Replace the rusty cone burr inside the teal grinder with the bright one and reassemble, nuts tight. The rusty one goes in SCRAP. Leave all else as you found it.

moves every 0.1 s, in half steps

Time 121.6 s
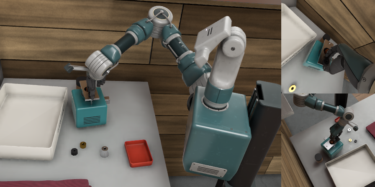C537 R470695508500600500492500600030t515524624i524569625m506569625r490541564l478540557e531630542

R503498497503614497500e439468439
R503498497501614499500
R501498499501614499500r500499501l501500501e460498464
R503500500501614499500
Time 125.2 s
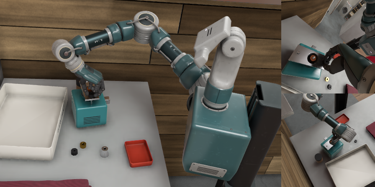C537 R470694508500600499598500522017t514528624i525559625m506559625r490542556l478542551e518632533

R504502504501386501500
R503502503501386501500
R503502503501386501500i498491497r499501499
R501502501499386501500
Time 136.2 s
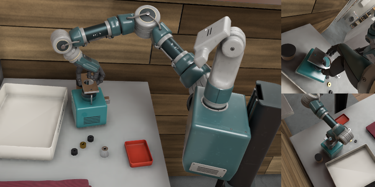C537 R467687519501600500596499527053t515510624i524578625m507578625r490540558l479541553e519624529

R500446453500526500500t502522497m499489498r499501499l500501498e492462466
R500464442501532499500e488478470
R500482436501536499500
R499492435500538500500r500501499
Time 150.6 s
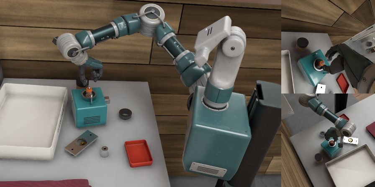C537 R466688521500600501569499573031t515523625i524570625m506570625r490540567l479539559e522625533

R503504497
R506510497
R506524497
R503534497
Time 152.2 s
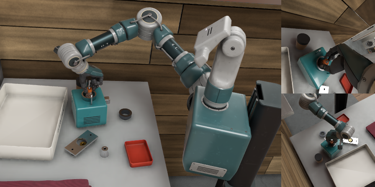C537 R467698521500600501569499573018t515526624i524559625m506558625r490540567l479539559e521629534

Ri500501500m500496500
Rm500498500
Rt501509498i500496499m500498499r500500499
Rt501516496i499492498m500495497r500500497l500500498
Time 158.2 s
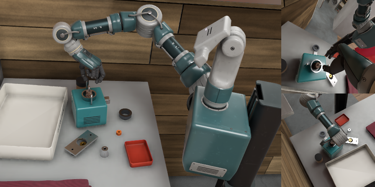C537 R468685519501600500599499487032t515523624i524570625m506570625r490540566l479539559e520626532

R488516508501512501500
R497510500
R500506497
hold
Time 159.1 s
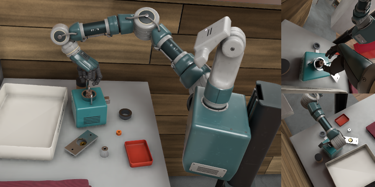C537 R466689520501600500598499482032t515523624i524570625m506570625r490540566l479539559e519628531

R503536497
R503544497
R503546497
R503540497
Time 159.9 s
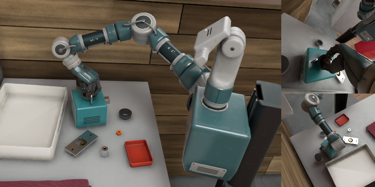C537 R466702520501600500598499482023t515527625i524566626m506565625r490540566l479539559e517634533

Rt503526490i498489496m499490495r500500497l500500497
Rt504534485i498484494m499485493r500500497
Rr500500497l501500498
Rt504532486i498484495m500486495r500500497l501501498
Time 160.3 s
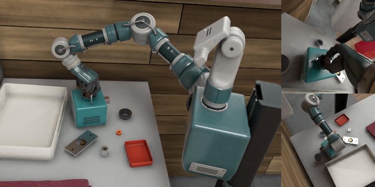C537 R466702520501600500598500482016t515532623i524563624m506563624r490540563l479540556e517634533

Rl501501498
Rr500500497l500500498
R504498499m499487494l500500498
Rt505533485r500501497l500500498
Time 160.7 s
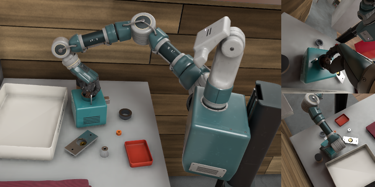C537 R466702520500600500598500482016t515531624i524562625m506562624r490540560l479540554e517634533

hold
Rr500501498l500501498
hold
hold
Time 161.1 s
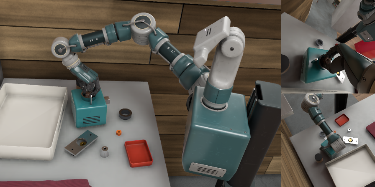C537 R466702520500600500598500482016t515531624i524562625m505562624r490541557l478541552e517634533

R506496497500464500500r500501499
R506494497500426500500e493482484
R507492496500404500500
R507490496500402500500
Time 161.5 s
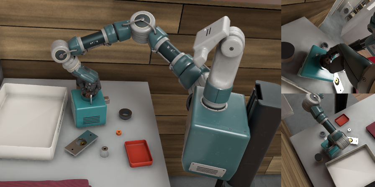C537 R465702520500600500598500521015t518531624i524562625m505561624r490542556l478541551e516631531

R507488496500402500500
R506486497500414500500t500533485i497485494r499501499e517474503
R506486497500476500500
R504486499501544499500
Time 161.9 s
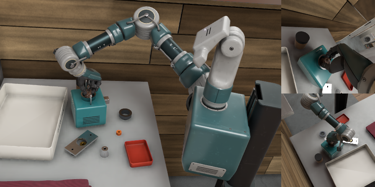C537 R466701520500600500574500567015t519531624i524562625m505560623r490542556l478541551e519627531

R504486499501588499500t499534484m501491495
R506484500501598499500
R506484500501598499500
R507482499500586497500e500512506
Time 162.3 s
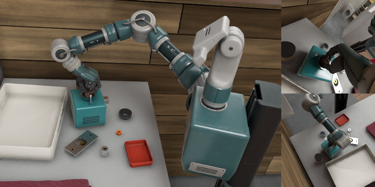C537 R465700520500600500599500517016t515531624i524561625m506561624r490543556l478541551e517631531

R509482497501524499500
R509482497500456500500
R509484495500412500500i498488495
R510482496500402500500
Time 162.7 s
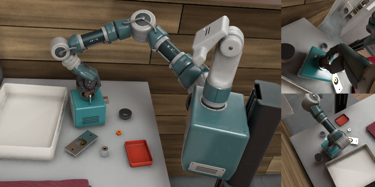C537 R465699520500600500599500513016t512530624i524560624m507561624r490543556l478541551e517630531

R510482496500402500500e513474499
R510484496500414500500e517476503
R510484499501476499500e503490497
R508490500501544499500t505527487m499491495e487510493
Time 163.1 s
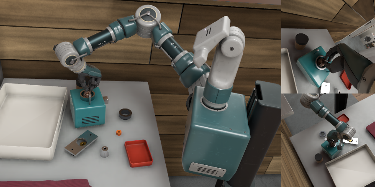C537 R466697519499600500576500565000t513540621i523554622m506552619r490543556l478541551e520625531

R503494506500588497500t506525488i498492497m499495499e482520492
R496496501500596497500t504516492i499493498m499491498
R496494498501598499500
R499492496501584499500t501486506i501508503m501506503r501497510l501498509
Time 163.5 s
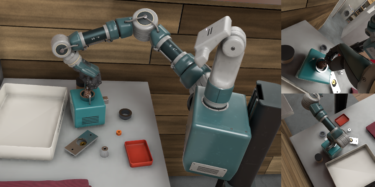C537 R466696520501600501600499508000t515551618i523554622m506554622r490543556l478541551e517629531

R500492497500524500500t500483507i501506503m501505504r501498507l501498506
R500494497499464501500
R499496496500456503500t499483506i500501501r500500502l500500502
R497500494t498481505
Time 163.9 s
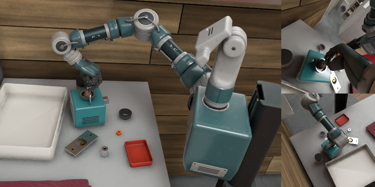C537 R467694521501600500600499509000t517546621i524560625m507559626r491540563l479539557e518629531

Rt497479505r499500502
Rt496477506r500500502l500500501
R500500497500500500500t496475506
Rt495473506r500500501
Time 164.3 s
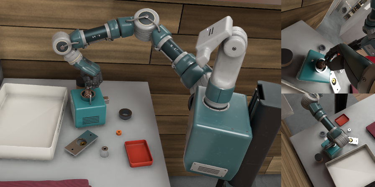C537 R467694521501600501600499510000t517544622i524560626m507559626r490540566l478539559e518629531

Rt495471505
Rt495470505
Rt495469504
R492502494t495467504
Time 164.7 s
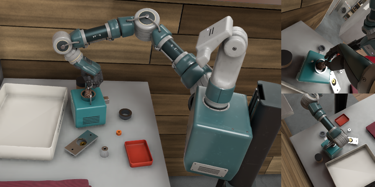C537 R468693521501600501600499509003t517542623i524560626m507559626r490540566l478539559e518629531

R492498494498498504500t494466504
R490494493t495460502i500504500m500505500
R490492493t495454500i500510500m500510500
R494494494500500500500t499484499m500510500
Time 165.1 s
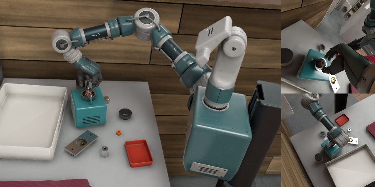C537 R466693520500600500600500510042t512507626i524564626m507564626r490540566l478539559e518629531

R502492496500506500500t502512499
R504492496500516503500t503521500
R499496496500526500500
R494496494500530500500t501508500
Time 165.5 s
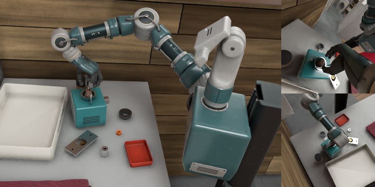C537 R466691520499600500600501500035t514520625i524570626m507570626r490540566l478539559e518629531

R493498493500530500500
R496498493500522500500
R499498496500514500500
hold
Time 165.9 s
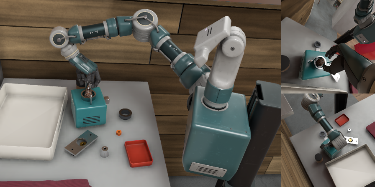C537 R464691519500600500599500484032t515523625i524570626m507570626r490540566l478539559e517630531

hold
hold
R507500499
R511504500501502499500
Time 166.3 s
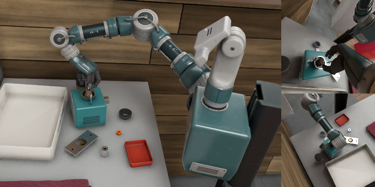C537 R465691519499600500599501483032t515524625i524570626m507570626r490540566l478539559e518630532

R510508502
R506512500
R503524497
R503532497
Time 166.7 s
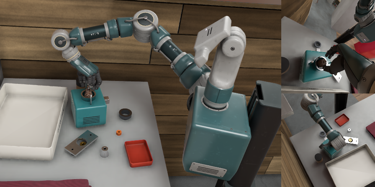C537 R466694520500600500598500482032t515524625i524570626m507570626r490540566l478539559e518631532

R503534497
R503528497t500504500i500496500m500496500
R503518497t500506500i500494500m500494500
R501508499t500506500i500494500m500494500
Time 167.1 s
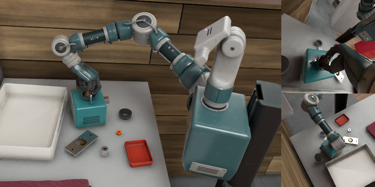C537 R466700520500600500598500482024t515527625i524566626m507566626r490540566l478539559e517634533

Rt500501500i500494500m500494500
R503500497t501505498i500498499m500498499
Rt502516495i499494498m499494497r500500498l500500499
Rt503527491i498489496m499490495r500500497l501500497
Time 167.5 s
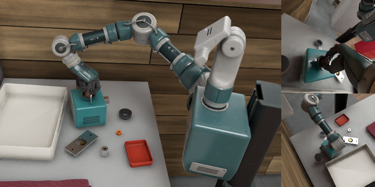C537 R466701520500600500598500482018t515529624i524562625m506562624r490540565l478539559e517634533

Rt504534486i498485494m499487493
Rt505535484i497483493m499486493r500500497l501501497
Rr500500497
Rt505534485i497484494l500500498
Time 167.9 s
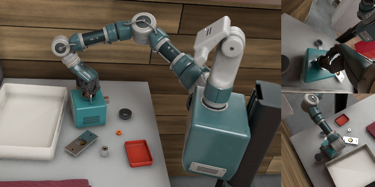C537 R465701520500600500598500482016t514531624i523562625m505561624r490540561l479540555e517634533

Rr500500497l500500498
R504498496l500500498
hold
Rr500501498l500501498
hold
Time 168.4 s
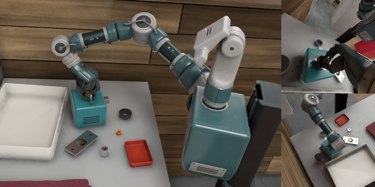C537 R465701520500600500598500482015t514531624i524562625m505561624r490541558l478541552e517634533

R504498496500480500500
R504496496499444501500r500501499l500501499e489488486
R504496496499416501500
R504494496500404500500
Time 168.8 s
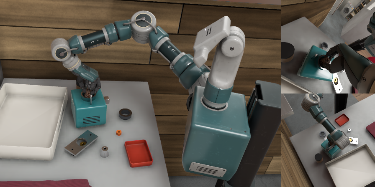C537 R465701520499600500598501521015t516531624i524562625m505560624r490542557l478542551e517632531

R504494496500402500500t502533485m501487494r499501499
R504494496501402501500e517474503
R504492496
R503492497500512500500
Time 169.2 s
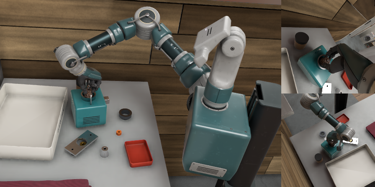C537 R466700520499600500576500565015t516531624i524562625m506560624r490542556l478542551e519627532

R501492499500570497500
R501490499501594499500
R503490497501598499500
R504488499500600500500e500516508
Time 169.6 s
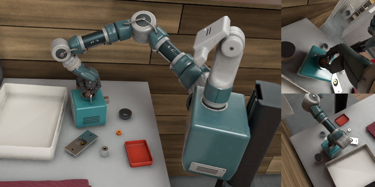C537 R465700520500600500600500509015t513531624i525562625m506561625r490542556l478542551e517631531

R504488499500558500500
R506488497501486501500
R506488494501428501500
R506488494500406500500
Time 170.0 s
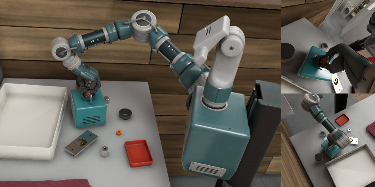C537 R465699520499600500598501521015t513531624i525562625m506561625r490542556l478542551e517631532

R504488496500402500500t506533486i496483493r500501499
R504488496499402501500e516474502
R504490496500422500500
R504490496500456500500
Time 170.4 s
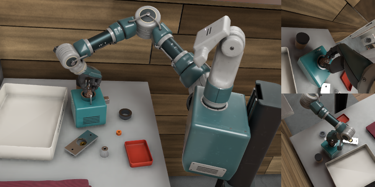C537 R466699520500600500570500571016t516531624i523563625m506560625r490543556l478542551e520627532

hold
hold
R503490497500536500500
R501488499501574499500
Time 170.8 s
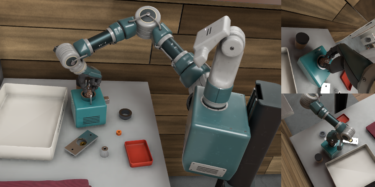C537 R466699520500600499578501562016t516531624i523563625m506560625r490543556l478542551e520627532

R501488499501596499500
R501488499501598499500t502533485i497481492
R503486500501598499500e494518503
R504486499501584499500e500512506
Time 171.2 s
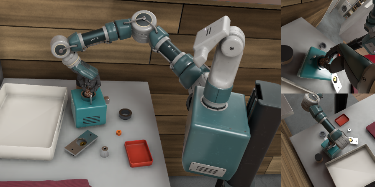C537 R465698520500600500600500501016t514531624i523563625m506561625r490543556l478542551e517631532

R503486497501522501500e499500499
R504488496501454501500e497490491
R504488496500412500500e496482487
R504488496500402500500e504478493
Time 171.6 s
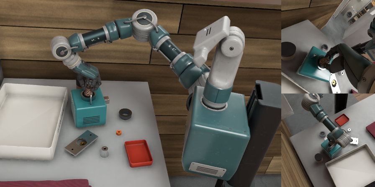C537 R466697520500600500596500529016t515531624i523563625m506561625r490543556l478542551e517630531

R504488496499402501500e513478502
R504486496499414501500e518480508
R503486497500476500500t501532486m500487493e503494500
R503486497501544499500e487508493
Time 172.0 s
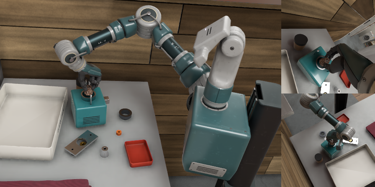C537 R466696520499600500580501561016t515531624i523563625m506561625r490543556l478542551e520626532

R503488497501586499500e480518491
R501488499501596499500e486520497
R503488497501598499500e493518501
R501488499501584499500
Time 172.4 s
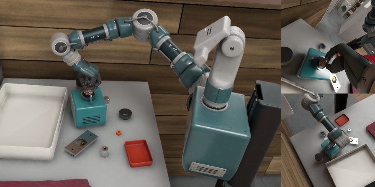C537 R466695520500600500600500500013t507533623i523562625m507560624r490543556l478542551e518629531

R501490499500522500500t511530487i498482493
R501490499499454501500
R503488497500412503500t514530487m498487493
R503488497500402503500
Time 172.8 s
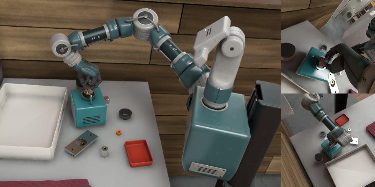C537 R466694519500600500596500529013t510532623i523563625m506558623r490543556l478542551e518629531

R503488497500402503500e514474500
R501488501501408501500t511532486i497477491m500489495
R500498503500440500500t508525488i498481493
R499500501500474500500
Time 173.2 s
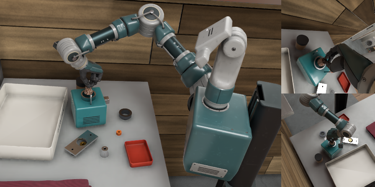C537 R467693519500600500569500573000t510541621i523559624m506551620r490543556l478542551e521625532

Rt507520492i499487496m500498500
Rt507512495i499492497m500501501
R497502500t506507498i499494498m500503502
R497500500t506504499i499496499m500503502r500500501
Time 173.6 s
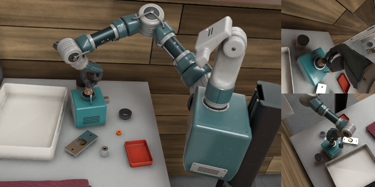C537 R467692519500600500568500573000t510541621i523558625m506553622r490543556l478542551e521624532

Rt505496501i500502500m500508502r500499504l501499503
R497498500t505486503i500509501m500514503r500497509l501497505
R500498500t504483502i501511500m500515502r500498505l500498504
R503498500i501510501m500512502
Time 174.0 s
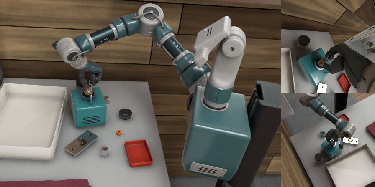C537 R466692520500600500568500573021t515530624i523566625m506566625r490540563l478539556e521624532

Ri500505500m500504500r500500502l500500502
hold
hold
R502504496r500500502l501500502
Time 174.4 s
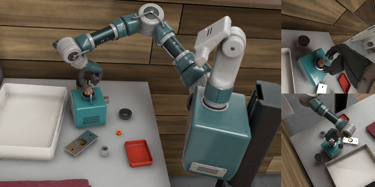C537 R466692520500600500568500573033t515523624i523571625m506571625r490540564l478539557e522624532

R503508497
R503512497
R501514499l500500501
R500514497t500504500i500495500m500495500
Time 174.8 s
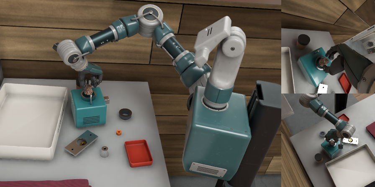C537 R466695520500600500568500573033t515523624i523571625m506570625r490540566l479539559e521625533

R501510499t500510500i500489500m500489500
R503504497t501503500i500498500m500499500
Rt502515497i499493498m500494498r500500498l501500498
Rt503527490i498488495m500490495r500500497
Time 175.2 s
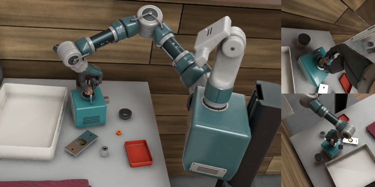C537 R466696520500600500568500573021t515529624i523564625m506565625r490540566l479539559e521626533

Rt504534485i498484494m499484493l501500497
Rt504531486i498483494m499489495r500500497
Rt505532486i498481494m500488495r500500497l501500498
Ri497481493l500500498
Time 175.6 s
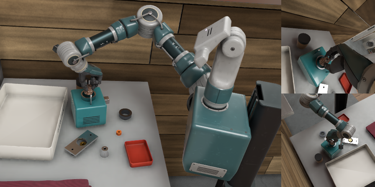C537 R466696519500600500568500573014t514532623i525564625m506559623r490540561l479539556e521626533

Rr500500497l500500498
Rl500500498
hold
Rr500501498l500501498
R500498500501494501500
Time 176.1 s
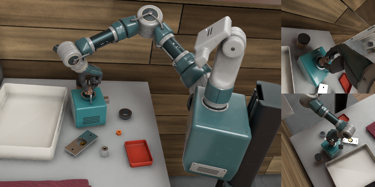C537 R466696519500600500568500573014t514532623i523563625m506559623r490540559l479540553e521626533

R501498501501460501500
R501496501499422501500t506532485r500501498l500501499
R503494500499398501500e550484532
R501494499500392503500
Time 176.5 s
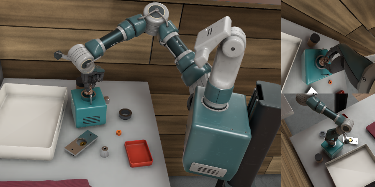C537 R466696520500600499522500598014t515532623i523564625m506559623r490541556l478541551e526624536

R502492496500390503500m499490495r499502499l500501499
R502492496498390504500e581530561
R500490494497392503500e589558570
R500490494498392504500t504530486i498479492e595566565
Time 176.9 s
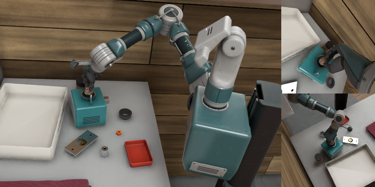C537 R467695521501600499450501587014t516534623i523566626m506559623r490543556l478542551e542629548

R500488494500392503500e596556552
R500488492498392504500e595550542
R500486492497394503500e586546532
R502486490497404503500e567542521
